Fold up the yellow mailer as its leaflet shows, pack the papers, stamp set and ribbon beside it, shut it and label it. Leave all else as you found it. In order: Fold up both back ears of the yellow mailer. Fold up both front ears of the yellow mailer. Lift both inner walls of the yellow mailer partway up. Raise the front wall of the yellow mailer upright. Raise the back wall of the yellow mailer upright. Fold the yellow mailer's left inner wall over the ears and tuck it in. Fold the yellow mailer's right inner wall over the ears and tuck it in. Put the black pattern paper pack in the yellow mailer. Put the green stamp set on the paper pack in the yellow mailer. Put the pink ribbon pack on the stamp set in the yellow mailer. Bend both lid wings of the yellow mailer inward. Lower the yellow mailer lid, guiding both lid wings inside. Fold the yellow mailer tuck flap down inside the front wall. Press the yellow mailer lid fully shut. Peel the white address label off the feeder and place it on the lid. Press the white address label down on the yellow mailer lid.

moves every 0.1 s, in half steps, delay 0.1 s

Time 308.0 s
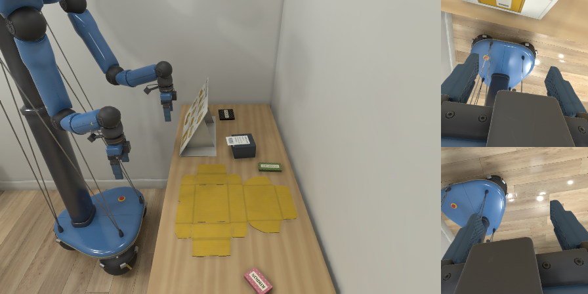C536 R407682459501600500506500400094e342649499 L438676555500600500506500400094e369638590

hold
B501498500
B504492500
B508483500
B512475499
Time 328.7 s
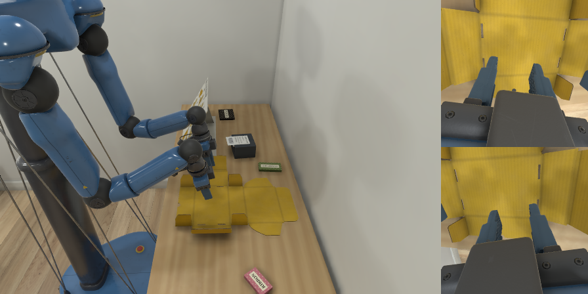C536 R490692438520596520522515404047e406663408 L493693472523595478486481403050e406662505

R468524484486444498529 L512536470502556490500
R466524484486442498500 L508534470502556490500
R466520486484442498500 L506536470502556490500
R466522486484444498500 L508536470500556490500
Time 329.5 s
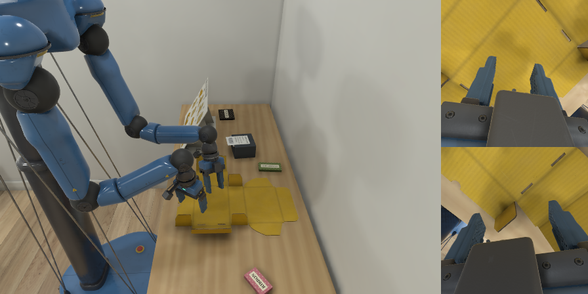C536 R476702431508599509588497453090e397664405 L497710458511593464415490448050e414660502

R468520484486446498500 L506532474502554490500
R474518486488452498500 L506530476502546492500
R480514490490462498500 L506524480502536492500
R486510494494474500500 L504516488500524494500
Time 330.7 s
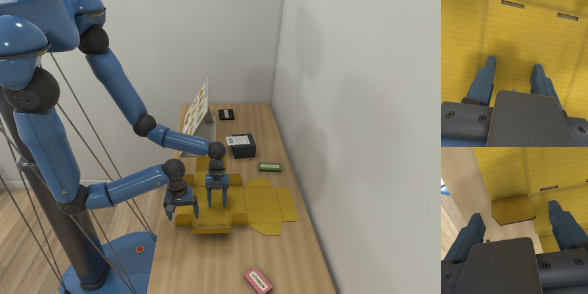C536 R468715428507600500600493504090e389665403 L499725451502593463400500496050e424655498

R526486502500502498500 L500528500
R538472502500502496500
R550470501500500494500
R554474501500500494500
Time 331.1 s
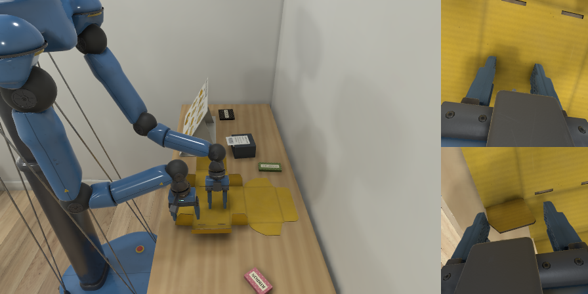C536 R471714429508600500600492503078e392665404 L499726451502593462400500496050e426654498

R556480503
R558488505
R560500507502500500500 L496528500
R560510507502500504500
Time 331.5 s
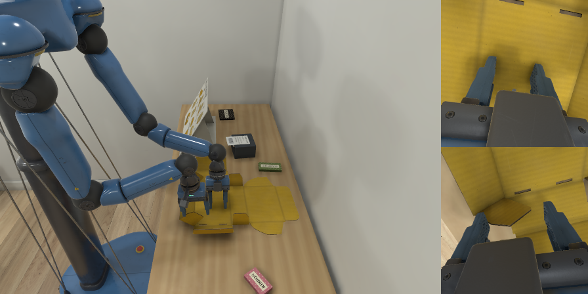C536 R481709429509600500600491503078e401664407 L500726451502593462400501495050e426654498

R554522505500500506500
R546528503500500504500 L496524500
R532532502 L496504500
R520532500 L496476500
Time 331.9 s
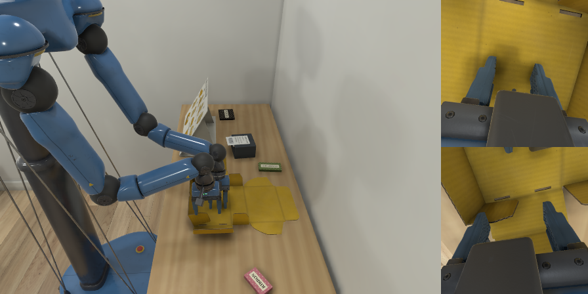C536 R492709431505600500600495503076e414661410 L500726451502593462400500495050e425654498

R508526498500500498500 L496436500
L490406498502500498500
R490518498 L460416499506500496500
L432440499510500494500
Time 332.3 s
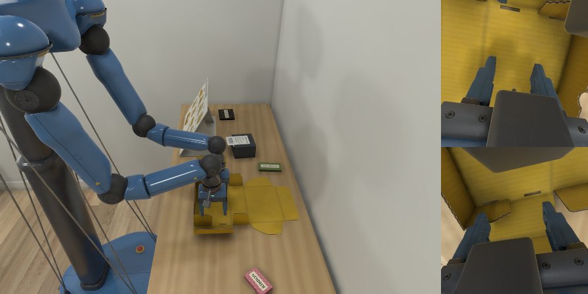C536 R496711431504600500600496503075e417661410 L499714452502593463400501495050e422656499

L414470507514500492500
L412494519514500492500
L436524535512500492500
L469548544510500496500
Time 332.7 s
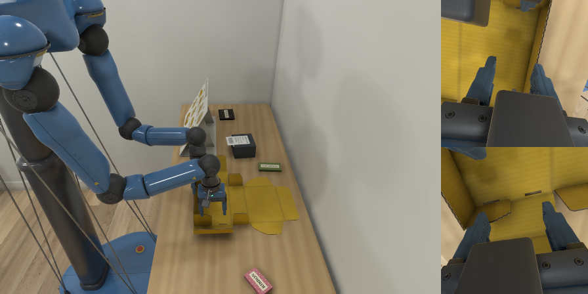C536 R496711431505600500600495503074e416661410 L482706454508596472400507496050e405662503

L494558530506500506500
L508560510502502514500
L514558500500500518500
R492516498 L512556498498500516500
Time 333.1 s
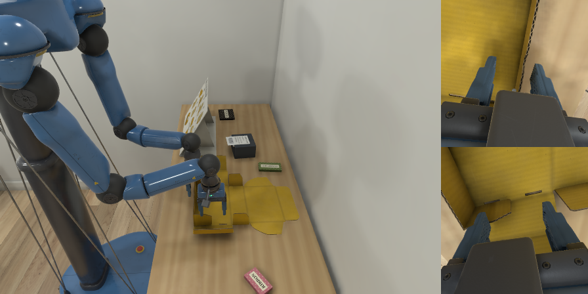C536 R496711431505600500600495503075e416661410 L478718460505597476400505497050e402663505

R492500498 L506548500500500510500
R498484498500500498515 L502538500
R536486498 L500526500500500500500
R578496499
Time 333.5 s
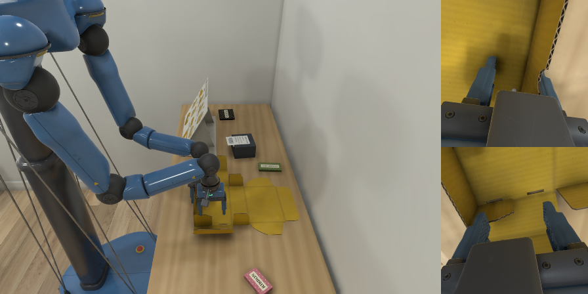C536 R495709431504600500600496503076e416661410 L480726460499597476400498496049e407662503

R596504499500500498500
R592506497
R574504497500500498500
R556502499
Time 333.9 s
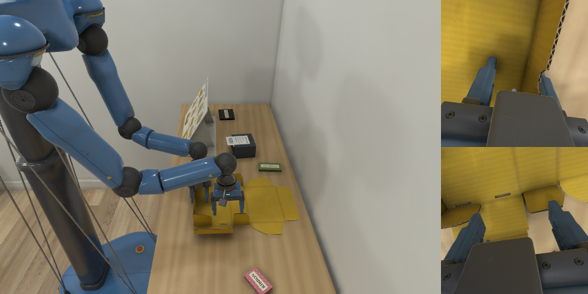C536 R512709430506600500600494503090e431654413 L480726460500597476400499496049e406662503

R532502500
hold
hold
hold
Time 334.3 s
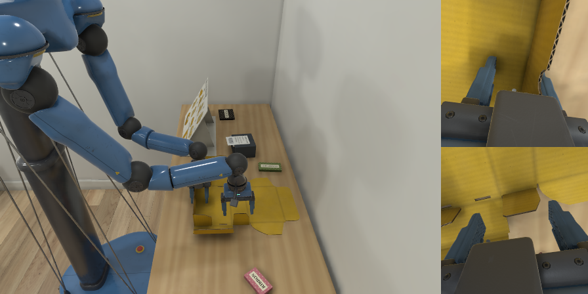C536 R519709430507600500600493503090e438651413 L480726460501597476400500496049e407662503

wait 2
R508506500
R510508500
hold
R506504500
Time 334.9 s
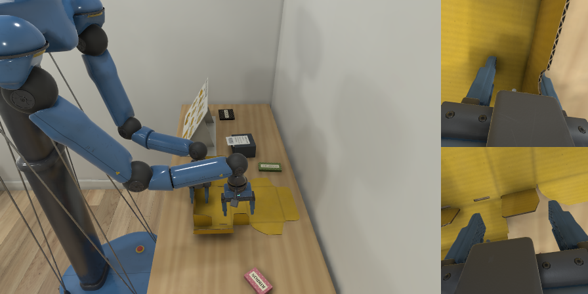C536 R520709430507600500600493503090e438650414 L480726460501597476400500496049e407662503

hold
hold
R512542502500498500500
R516574504500496500494
R504554502
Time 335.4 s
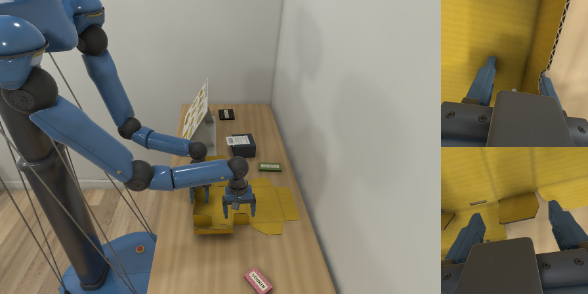C536 R521715430507600500600493504090e439650414 L480726460501597476400500496049e407662503

R488516500
R474488498500500502500
R468472496500500506500
R460474497500498510500
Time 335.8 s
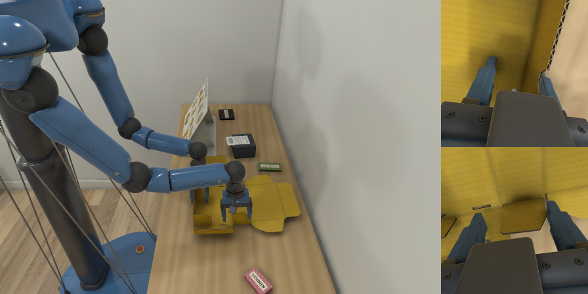C536 R518716430507600500600493505086e437651414 L480726460501597476400500496049e407662503

R454480497500494514500
R450486497498494516500
R448494497498494516500
R448502499500494516500
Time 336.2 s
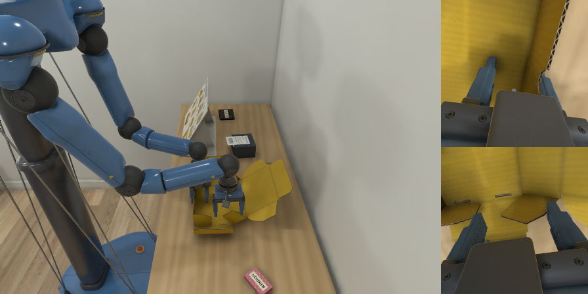C536 R509710430502600500600498508085e432654413 L480726460501597476400500496049e407662503

R450510499500496516500
R456520499
R462524501500498510500
R472528500500498508500
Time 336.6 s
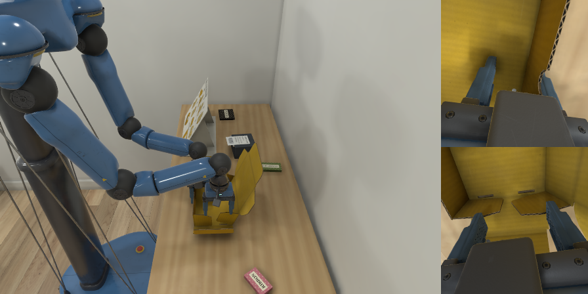C536 R499709430497600500599503511084e425657412 L480726460501597476400500496050e407662503

R484528498500498504500 L498524500
R492528498500500500500
R498526498500500498500
R500524498
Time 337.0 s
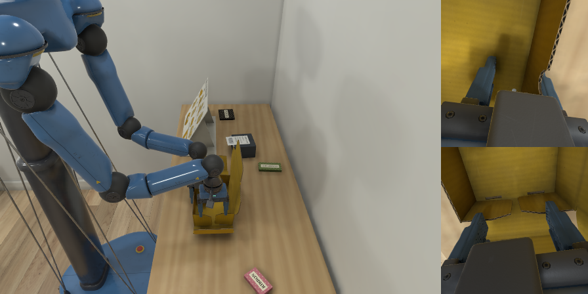C536 R496711430501600500599499511083e420659411 L480726460501597476400500496050e407662503

hold
hold
R500522498500500506496 L498482500500500502500
R498524498 L500442500500498494500
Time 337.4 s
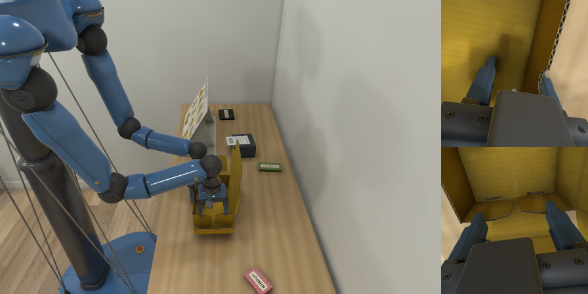C536 R496711430501600501599499511083e419660410 L480726460501597476400500496050e407662503

L506420496500498488500
R496524498 L500426498500496488462
L502426498498490492500
L504428502494482496500
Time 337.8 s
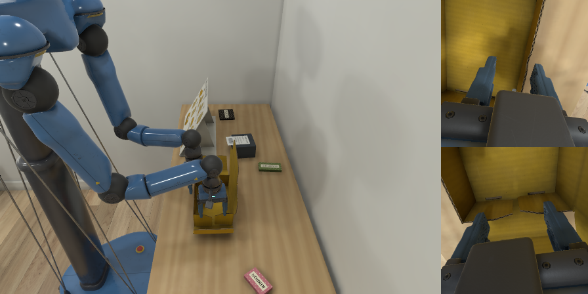C536 R495711430501600501599499511078e418660410 L480710460510597476401509493050e402663504

L510432516490468494500
L516440536486454492500
L521462560482446492500
L523486580482446492500
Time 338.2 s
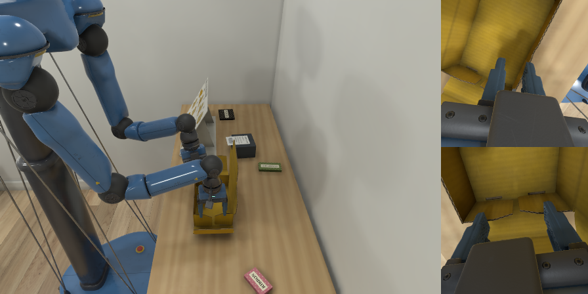C536 R495711430501600501599499511078e418660410 L482695465522593472407512465019e398664507

L523498588484446492500
L525502588484446492500
L525502588484446492500
L525502590484444492500
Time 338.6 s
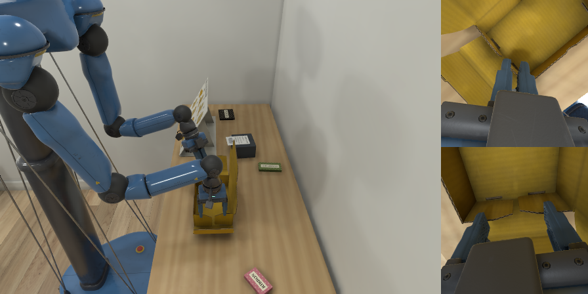C536 R495711430501600500599499511078e418660410 L486694484540588473430509429012e388665511

L525500590484444492500
L523500590484446490500
L523504592484446490500
L523512588484446492500
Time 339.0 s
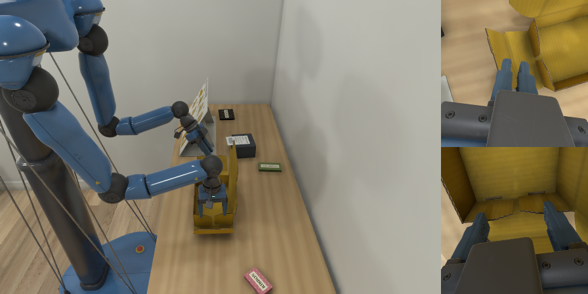C536 R495711430501600500599499511078e418660410 L491694505555581481466501406012e382665511

L523536562484448492500
L526556534486452492500
L534560512492468496500
L540550497496486498500
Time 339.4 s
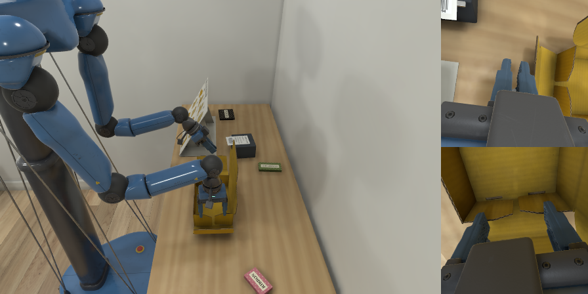C536 R495711430500600500599499511078e418660410 L496702517564577494502490400012e379664510

L528530496
L510512498500498500500
hold
hold
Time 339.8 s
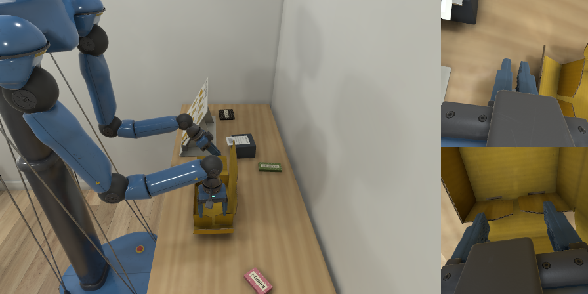C536 R495711430500600500599499511078e418660410 L500707516565576496506489401012e383665511

hold
hold
L506504500
L508506500
L508504498
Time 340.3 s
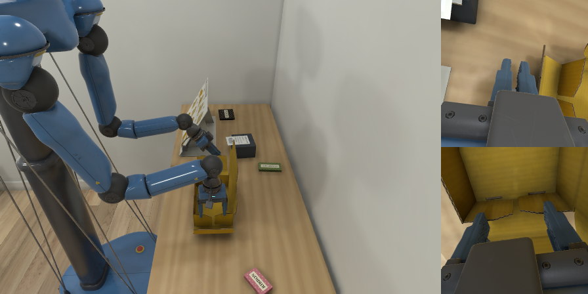C536 R495711430500600500599500511078e418660410 L500707516565576496506489401012e383665511

hold
L504502500
hold
L504502498498500500540
L508496482488502500500
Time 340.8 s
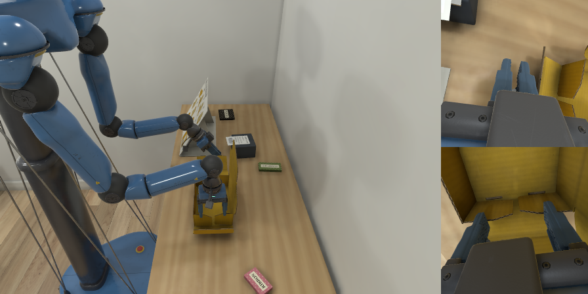C536 R495711430500600500599500511078e418660410 L501707516565576496506489401012e383665511

L512490468476502500500
L513488462472502500500
L511488456472502500500
L511488432472500498500
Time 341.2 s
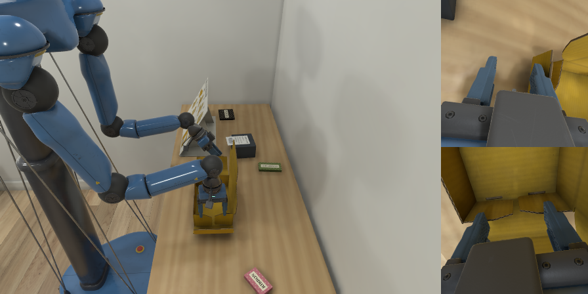C536 R495711430500600500599500511078e418660410 L502705509565574482505472404052e385665511

L511494406474500498500
L509512400480500500500
L507528410486500500500
L503536436498502500500
